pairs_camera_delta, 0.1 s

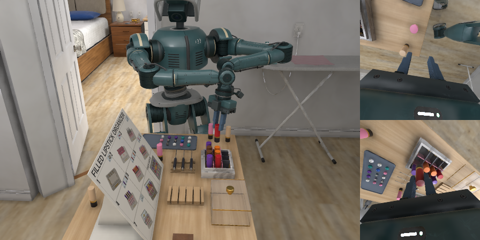R 156 26 1236, -11 94 33, 67 32 -67, 21. L 203 -52 1435, 1 89 45, 5 -45 89, 42. Base. Camera 736, -1 -90 -44

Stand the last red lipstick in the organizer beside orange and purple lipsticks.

R: position x=+0 y=+10 z=+5 grip=-9 | L: position x=+0 y=+0 z=+0 | base forward=+0 left=+0 turn_left=+0.0
